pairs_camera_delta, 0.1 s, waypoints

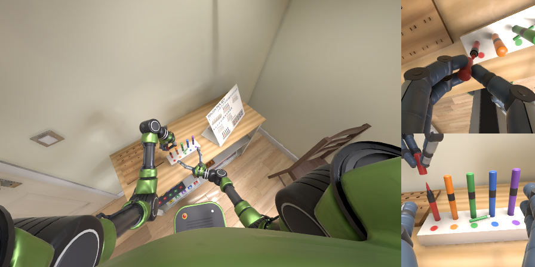R -74 145 867, -59 -68 44, 81 -50 32, 126, tips 0 -75 145, 12 74 147, -12 74 147. L -205 90 842, -14 55 83, 98 -3 19, 2, tips 0 11 144, 12 -8 146, -12 -9 146. Base. Camera 940, 0 -54 -84

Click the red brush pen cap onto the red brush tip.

R: position x=+0 y=+0 z=+0 thumb thumb_x=+0 thumb_y=+0 thumb_z=+0 middle middle_x=+0 middle_y=+0 middle_z=+0 | L: position x=+9 y=+4 z=+4 rotation rx=+0.0 ry=+1.0 rz=+0.8 grip=-2 thumb thumb_x=+0 thumb_y=-9 thumb_z=-4 index index_x=+0 index_y=+8 index_z=-4 middle middle_x=+0 middle_y=+9 middle_z=-4 | base forward=+0 left=+0 turn_left=+0.0
